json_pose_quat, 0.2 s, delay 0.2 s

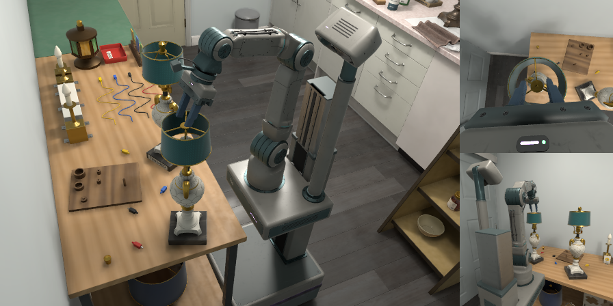R 417 85 518, 42 6 -91, 14 -99 1, 41. Base. Camera 708 940 1204, -34 -66 -67, -91 41 5
{"arm": {"position": [0.417, 0.085, 0.518], "rotation": [0.013, -0.974, -0.071, -0.217], "gripper": 0.041}, "base": [0.000, 0.000, 0.000]}

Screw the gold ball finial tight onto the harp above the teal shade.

{"arm": {"position": [0.417, 0.085, 0.527]}}
